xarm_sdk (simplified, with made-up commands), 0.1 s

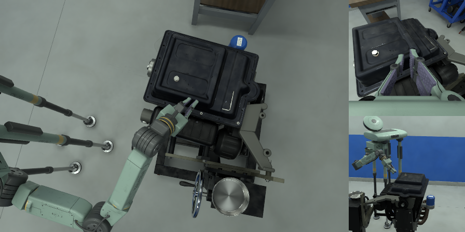R 355 699 1068, -19 77 -61, 97 24 0, 14. Camera 476 552 1885, -14 9 -99, 56 83 0
arm.set_servo_cartesian([354.8, 699.3, 1068.3, 179.6, -52.4, 104.2])
arm.set_gripper_position(97)

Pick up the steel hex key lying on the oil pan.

arm.set_servo_cartesian([376.9, 730.2, 1059.3, 180.1, -54.2, 100.8])
